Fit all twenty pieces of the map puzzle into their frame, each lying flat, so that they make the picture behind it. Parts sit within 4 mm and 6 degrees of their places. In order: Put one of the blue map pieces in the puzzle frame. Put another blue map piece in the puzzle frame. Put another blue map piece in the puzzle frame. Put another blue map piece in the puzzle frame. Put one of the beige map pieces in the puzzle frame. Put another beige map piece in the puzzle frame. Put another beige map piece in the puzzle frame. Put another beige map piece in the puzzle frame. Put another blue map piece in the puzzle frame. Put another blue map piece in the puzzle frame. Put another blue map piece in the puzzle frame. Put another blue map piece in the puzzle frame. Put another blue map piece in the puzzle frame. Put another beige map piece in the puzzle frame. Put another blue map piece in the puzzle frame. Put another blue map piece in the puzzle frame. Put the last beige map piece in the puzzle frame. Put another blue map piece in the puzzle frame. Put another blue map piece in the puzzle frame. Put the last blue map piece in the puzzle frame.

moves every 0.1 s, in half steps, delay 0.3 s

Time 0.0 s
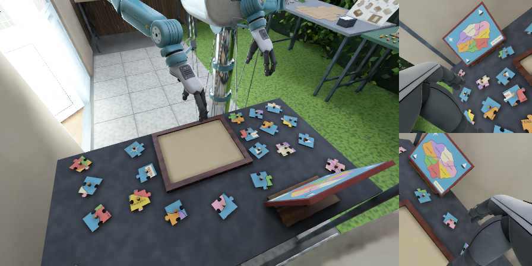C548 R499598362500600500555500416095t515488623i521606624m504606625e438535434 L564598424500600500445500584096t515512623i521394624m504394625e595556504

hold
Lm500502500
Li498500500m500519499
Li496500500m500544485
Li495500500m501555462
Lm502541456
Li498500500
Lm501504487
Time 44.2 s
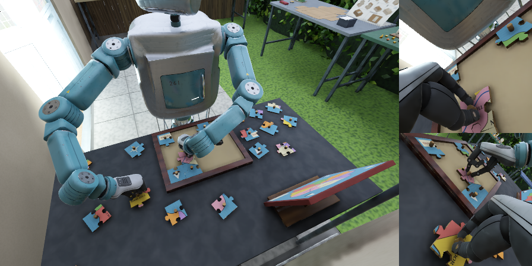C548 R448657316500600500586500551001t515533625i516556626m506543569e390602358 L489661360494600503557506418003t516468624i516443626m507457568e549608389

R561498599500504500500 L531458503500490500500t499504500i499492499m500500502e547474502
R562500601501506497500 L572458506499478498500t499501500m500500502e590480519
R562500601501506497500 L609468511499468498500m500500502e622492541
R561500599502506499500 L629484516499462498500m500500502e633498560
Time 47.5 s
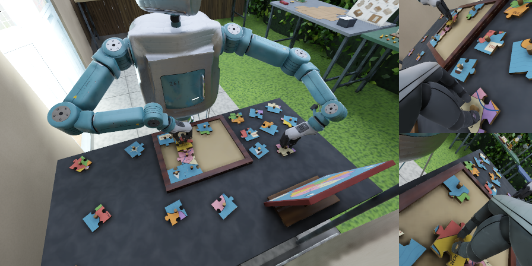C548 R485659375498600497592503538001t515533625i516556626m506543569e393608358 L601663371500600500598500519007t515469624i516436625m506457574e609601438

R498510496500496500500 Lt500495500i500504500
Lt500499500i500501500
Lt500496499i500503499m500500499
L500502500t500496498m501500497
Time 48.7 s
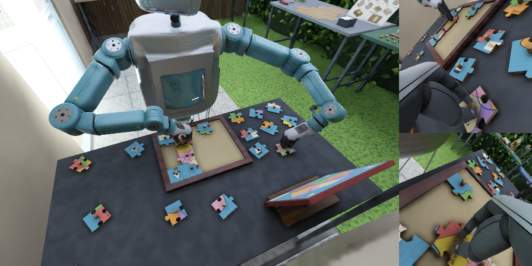C548 R485661375498600497591503540002t515533625i516557626m506543569e394609359 L600662371500600500598500519000t515463624i516441626m507457569e609600439

Rt500497500i499503500 L376470490e502488499
R496488500t500492500i499510500m500500502 L362494489e496502484
R490468499500496500500t500494500i499510500 L359502488501502502500e490512469
R463454491500486500500t500497500m500499503 L359500488499504503500e484514458
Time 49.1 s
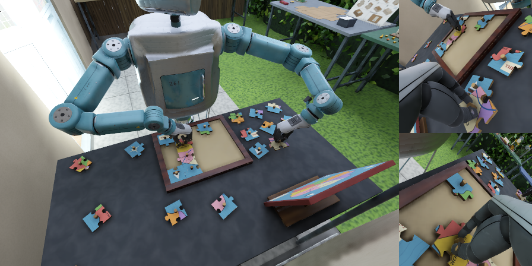C548 R485661375498600497592503540006t515530625i516559626m506543569e394609359 L582651370501600500598499518000t515463624i516441626m507457569e610596440

R421458481500472500500m500500502 L357500489e479514448
R386470475502462499500m500500502 L357500489498502501500e471514438
R368486471502454499500m500501502 L359500488500502500500e464514429
R362498468503452501500 L359500488t502495499m500500499e455514422
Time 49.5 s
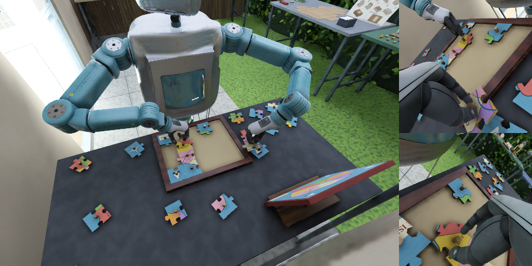C548 R476654373498600496587503549015t515525625i515568626m506543572e386603360 L553651368500600500599500516000t515463624i516441626m507457569e607599432

R361502466503450501500 L359500488501502502500e446514418
R359502467501450502500 L371504488
R360502469501450502500 L391516491498502501500
R360500469502450504500 L421528493498502501500
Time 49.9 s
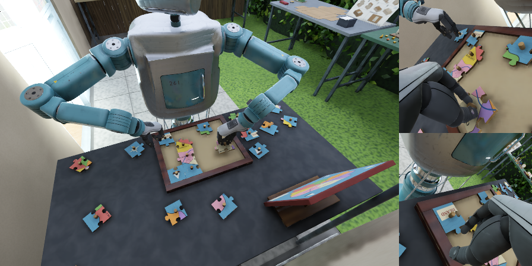C548 R452652368500600497569502572016t515525625i515569626m506544574e373597369 L526652366501600500599499515000t515463624i516440626m507457569e601601421

R360500469502450504500 L457532496
R360502469502450504500 L483526498
R359502467502450504500
R359502467502450504500
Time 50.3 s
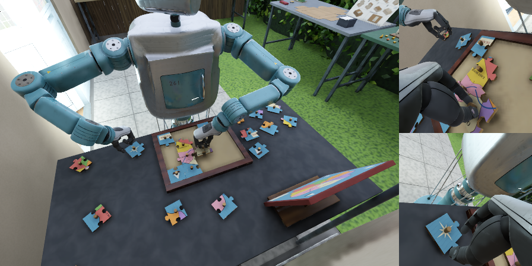C548 R423652362501600498540501592016t515525625i515569626m506544574e362592379 L506655365500600500599500513000t516463625i516440626m507457568e589605407

R359502467502450504500
R371512472500454504500
R395532478499462503500
R428544485499474503500
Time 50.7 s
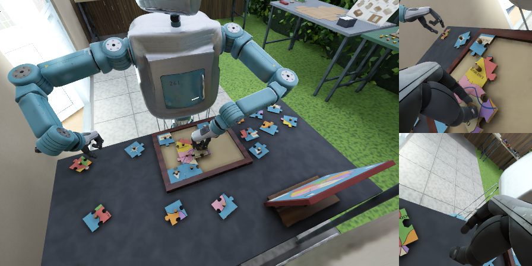C548 R391652355501600500501500600016t515525625i515569626m506544574e357588387 L505658365500600500599500514000t516463625i516440626m507457568e587607407

R461544491500486504500
R486532496
hold
R497504499
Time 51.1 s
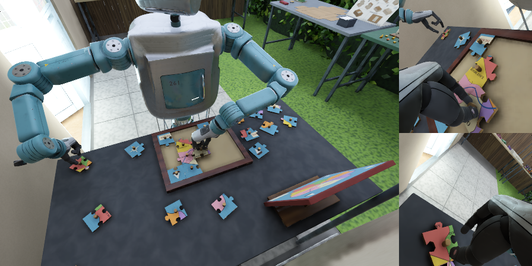C548 R375659352501600500482500598016t515525625i515569626m506544574e357589388 L505658365500600500599500514000t516463625i516440626m507457568e587607407

hold
hold
R500502500t500504500i500496500
R500506500t500506500i500494500 L503500501500498504500
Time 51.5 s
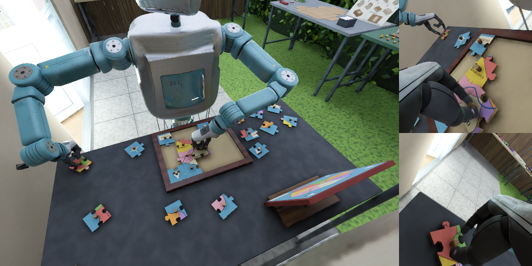C548 R374661352500600500481500598016t515525625i515569626m506544574e357589388 L505658365500600500599500514000t516463625i516440626m507457568e587607407

R500510500t500506500i500494500 L503502501498498508500
R500510500t500506500i500493500 L503504501498498508500
R500510500t500505500i501493500 L501508502
R500510500t500505500i501493500 L500510500
R500510500t500506500i501493500 L500512500
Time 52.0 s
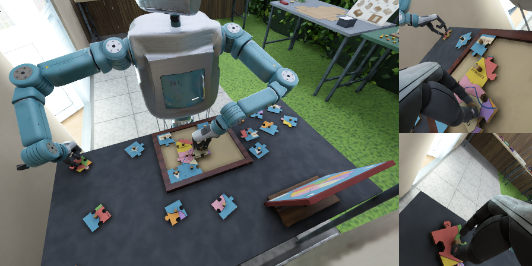C548 R374663352500600500481500598007t515531625i515563626m506544574e357590387 L505658365496600499599504515000t516463625i516440626m507457568e588608409

R500508500t500502499i500497499 L498512501
Rt500505498i500495498m500500498 L499510503500498500500
Rm500500497
Rm500500497
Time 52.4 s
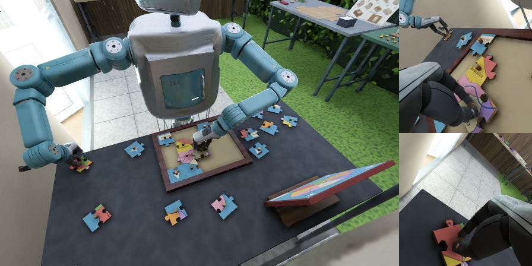C548 R374664352499600500481500598001t515535625i516558627m506544574e357590387 L505660365495600499599505515000t516463625i516440626m507457568e588609409

Rm500500497 Lt500496499i501506498
hold
hold
L499500498500502500500
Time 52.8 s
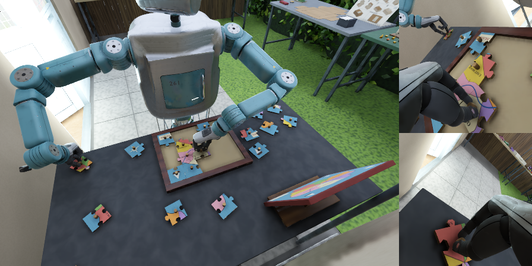C548 R374665352500600500481500598000t515535624i516557626m506544571e357590387 L505661365495600499599505516000t516463625i516440626m507457568e588610409

L499500498500504500500
L499500498500504500500
L499500498500504500500
hold
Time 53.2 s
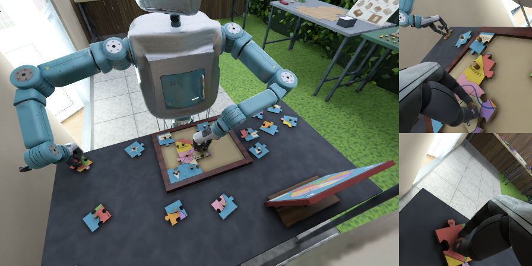C548 R374665352500600500481500598000t515535624i516557626m506544570e357590387 L505661365495600499599505515000t516464625i516441626m507457568e588610409

hold
R503482501 Li500504499
R508460502499504498500 Lt500498500i500502500
R533438510499516498500 Lt500501500i500499500
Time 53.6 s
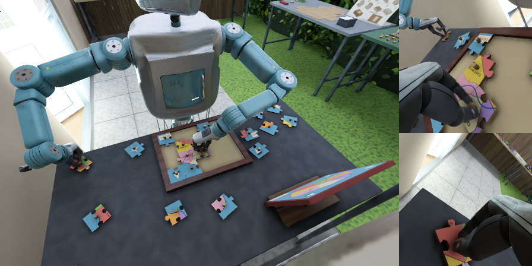C548 R374665352500600500481500598000t515535624i516557626m506544570e357590387 L505661365495600499599505513000t516464625i516441626m507457568e588610409

R563432520500528500500
R595452528501538502500 Lt500502500i500498500
R614482534502544499500 L502498499t500503500i500498500
R627498536502544499500e513504477 L504482503500502500500t500505500i500496500
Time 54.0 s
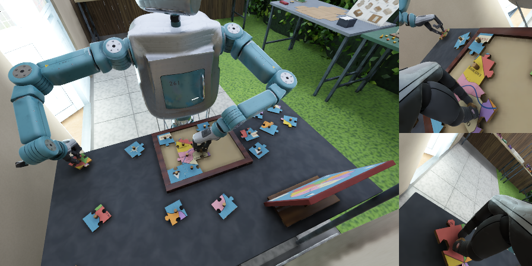C548 R377657353500600499486501599000t515535624i516557626m506544570e356588389 L505661365495600499599505513001t516464625i516440626m507457568e588610409

R629502537502540499500 L512464509500504500500t500509500i499492500m500500502
R628500535502536499500 L540456531500512500500i499494500m500500504
R628502535501532497500 L569460551500522500500t500505499m500500505e553470547
R632500533499530498500 L589476568500530500500m500500502e560474565
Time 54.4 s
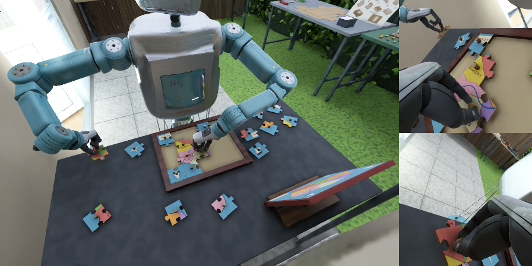C548 R403651360499600500518501598000t515535624i516557626m506544570e358588385 L505659365495600499599505512007t515469625i516437626m507457568e589608409

R632500533501526497500 L598492576502534499500m500500502e557482576
R631500531501522497500 L603500581502534499500e552484583
R631502531501518497500 L603502581501534497500
R631502531502514499500t501503499i501495498m500500499 L603502581501536497500
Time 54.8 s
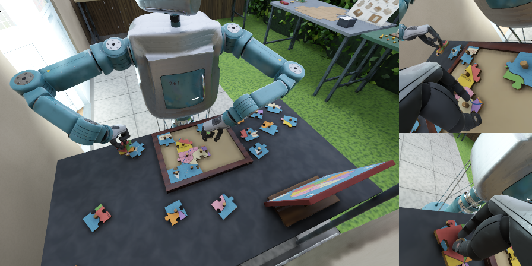C548 R426651366499600499537501593000t515535624i516557626m506544570e363592379 L518652374495600499600505498015t515475624i515432626m507457573e598604417

R632502529502512499500 L603500581502536499500
R632500529499508498500e604526441 L603500581502534499500
R632500529499506498500e613520448 L603502581501534497500
R631500527499502498500e622518456 L603502581501536497500
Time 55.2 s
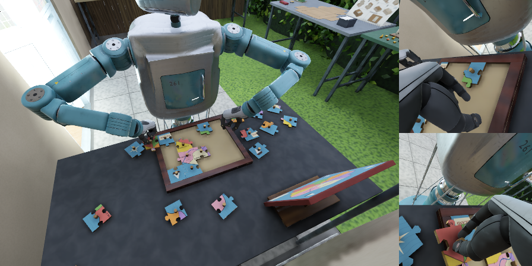C548 R456651372499600501550500587000t515535624i516556626m506544569e382601362 L542652392497600500596503471016t515475624i515432626m507457574e610599440

R625504525e624518469 L605502580501536497500
R608514523499498498500e609518482 L606500581501534497500
R585526518t501505499i500497499e586520494 L604500582501534497500
R551532511499498498500e551518502 L604502582501534497500
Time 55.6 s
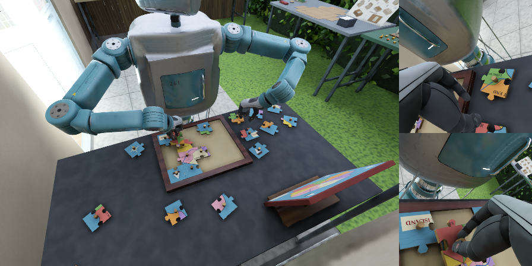C548 R480651377499600500552500585001t515534624i516556625m506544569e400603354 L561652406497600500587502451016t515475624i515432626m507457574e613595453

R525530505 L603502581501536497500
R507518501 L603502581501536497500
L598506576501534497500
L582524563502526499500
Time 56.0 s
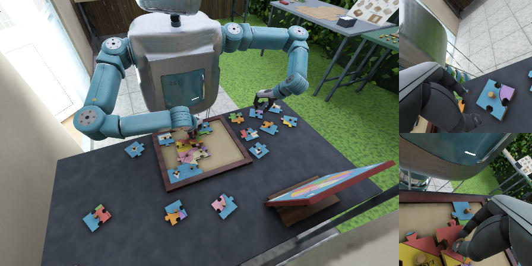C548 R498656380499600500551500586000t515535624i516556625m506544569e419608352 L586652425499600500571501429016t515475624i515432626m507457574e613586472

R500500500 L560542547502520499500
L535544527501512497500
L516534512
L504520503
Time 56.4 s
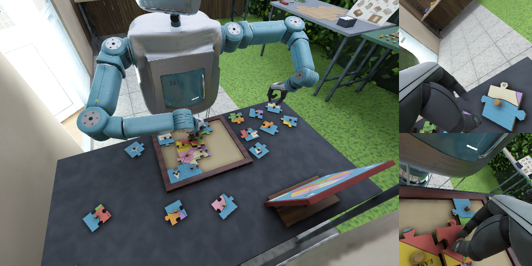C548 R499658380500600500551500586000t515535624i516557625m506544569e419608352 L602654438499600500556501417016t515475624i515432626m507457574e611582480

hold
hold
hold
R500500500499496498500 L500502500t500496500i500507499
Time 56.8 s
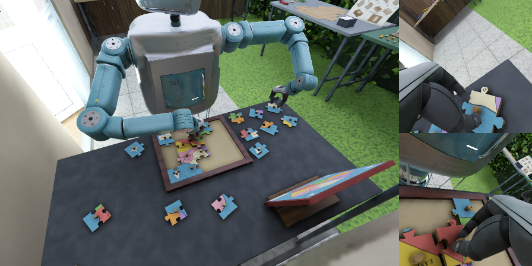C548 R499658380500600500551500586000t515535624i516557625m506544569e419608352 L607661441500600500551500414016t515475624i515432626m507457574e611583480

R500502500498492496500 L500506500
R498502501498488496500 L501510502
R498506501 L501512502t500497500i501504500
R500510500 L500512500t500497500i501504500
R500512500 L500510500
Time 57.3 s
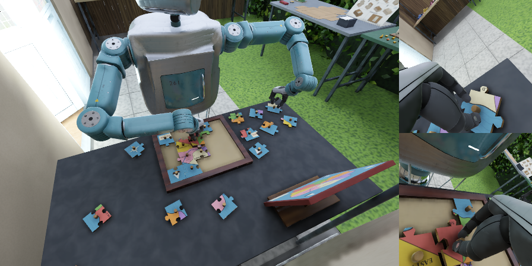C548 R499658380501600499548500588000t515535624i516557625m506544569e419609352 L607662441500600500551500414010t515472624i515437625m507457574e611583479

R500512500 L500508500t500497500i500504500
R498512501 L498506501t500496500i500504500
R498508501 Li500504500
L500502500t499500500i500501500
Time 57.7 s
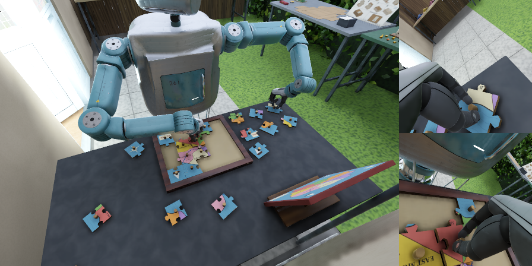C548 R499660380502600499546500589000t516535624i516557625m506544569e420610353 L607664441500600500551500414005t516469624i516441625m507457574e612584479

Lt500497499i501503499m500500499
Lm500500497
Lt500495499i500504499
Rt500503499i500497499 L500494500i500504499m500500497
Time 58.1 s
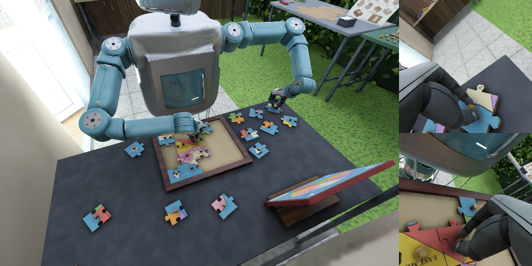C548 R499661380502600499546500589000t516535624i516557625m506544569e419610353 L607665441500600500551500414003t515468624i516443626m507457574e612584479

Rt500501500i500499500 L496476497m500500497
Rt500499500i500501500 L491456491500498500500t501496499
Rt500498500i500502500 L470438471500494500500
Rt500498500i500502500 L446434447500488500500
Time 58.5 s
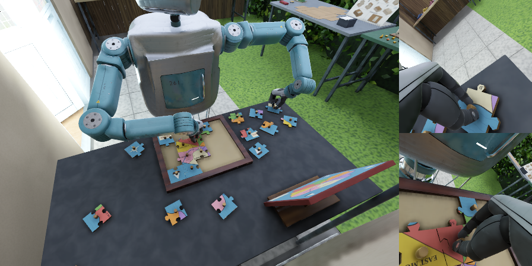C548 R499661380502600499546500589000t516535624i516557625m506544569e419610353 L607665441500600500551500414002t515467624i516444626m507457571e612584479

Rt500497500i499503500 L422456424500482500500
R500498500t500494500i499507500m500500501 L410484410501478502500
R500482500t500493500i499509500m500500502 L403498405501478502500
R500464500m500499504 L403500405500478500500e507534408
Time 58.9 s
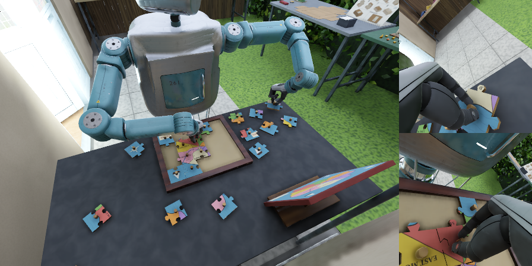C548 R499661380502600499546500589003t515533625i516559626m506544569e419610353 L599652434500600500556500417001t515467624i516444626m507457569e612585475

R500448500501500502500 L403500405498478501500
R500442500i500502500m500500502 L403500405498476501500
R502450499501500502500m500500502 L402502403499476503500
R500470500501500502500 L402502403498476501500
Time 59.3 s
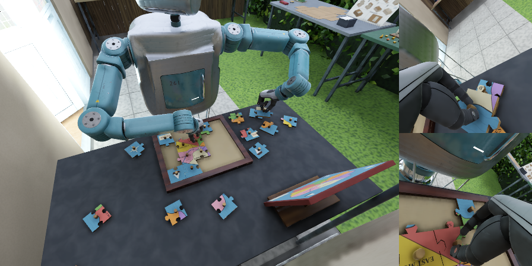C548 R499657380501600499546500589013t515526625i515567626m506543572e420607352 L579651414501600500569500427001t515467624i516444626m507457569e613592456

L402502403498478501500
R500496500 L402500403498478501500e461518398
L402500403498476501500e454514402
L403502405498476501500e447512406
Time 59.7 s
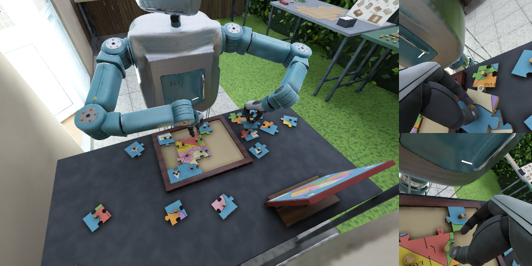C548 R499648380500600499546501589015t515526625i515568626m506543574e420604350 L560651397500600501578500438001t515467624i516444626m507457569e610598440

L403502405498476501500
L404502402498476501500
L404502402498476501500
L408504406497478499500
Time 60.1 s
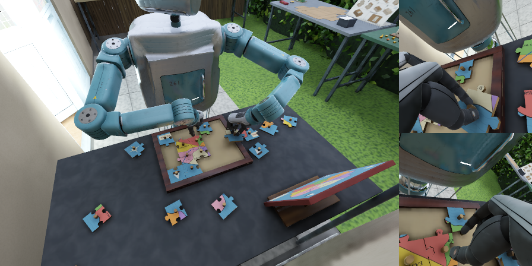C548 R499647380500600499546501589015t515526625i515568626m506543574e421604350 L539651378500600501587501451001t515467624i516444626m507457569e600601419

L420516420497482499500e425502441
L438528436497484499500e438504456
L465534460
L487532480
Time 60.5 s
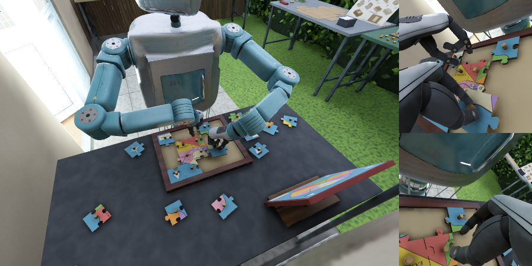C548 R499648380500600499546501589015t515526625i515568626m506543574e421604350 L519651359499600501594501466001t515467624i516444626m507457569e584604402

L499520494498498501500
R500500500 L500508500
hold
hold
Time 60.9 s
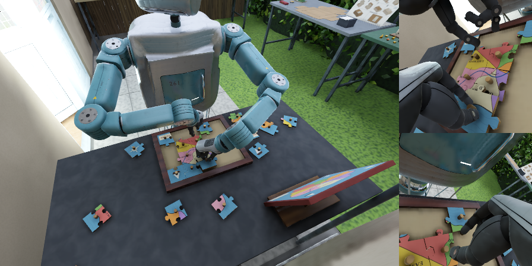C548 R499648380500600499546500589015t515526625i515568626m506543574e421604350 L510657350500600501596500473001t515467624i516444626m507457569e574605396

hold
L502502499
L502502499502500504500
L502506499
L502508499
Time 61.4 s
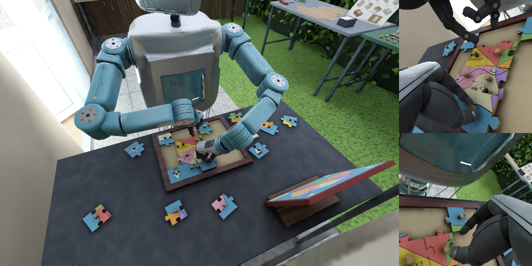C548 R499648380500600499546500589015t515526625i515568626m506543574e420604350 L510658350499600500596501473001t515467624i516444626m507457569e574606397

L500510500
L500512500
L500512500
L500510500
